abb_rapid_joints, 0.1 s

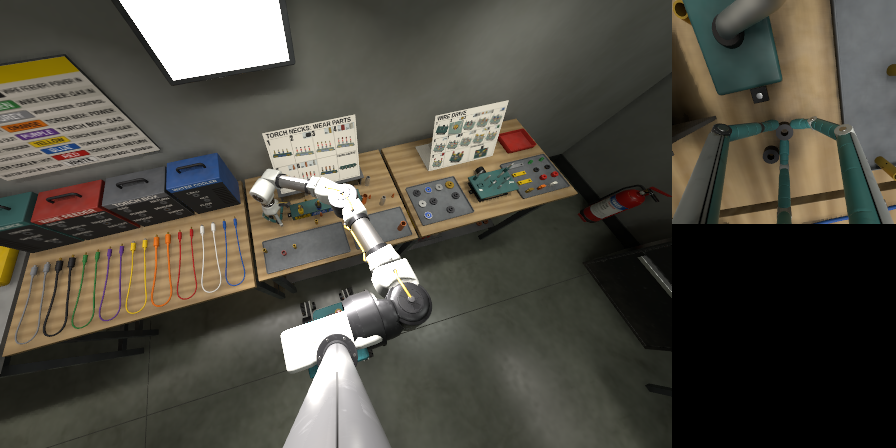R joints 81 -1 -101 48 -91 75 95, 598 121 12, 0 0 -100, -72 70 0, 23, tips 0 -16 199, 15 9 199, -18 11 200. Torso joints 401. Base. Camera 48 -21 1083, 38 -12 -92, -30 -95 0
MoveAbsJ [80.7,-0.9,-101.0,48.4,-91.0,75.3,94.8], vmax, fine, tool0;
g_MoveTo 22.8;
Set_thumb [0.0,-15.5,199.5];
Set_index [14.8,8.8,199.2];
Set_middle [-17.6,10.8,199.8];
Set_torso [401.0];
Set_base [0.0,0.0,0.0];

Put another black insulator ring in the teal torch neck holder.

MoveAbsJ [81.5,-0.5,-100.7,49.4,-90.7,75.9,94.6], vmax, fine, tool0;
g_MoveTo 6.7;
Set_thumb [0.0,-3.5,195.5];
Set_index [0.8,-0.2,194.2];
Set_middle [-1.6,0.8,193.8];
Set_base [-0.1,0.0,0.0];
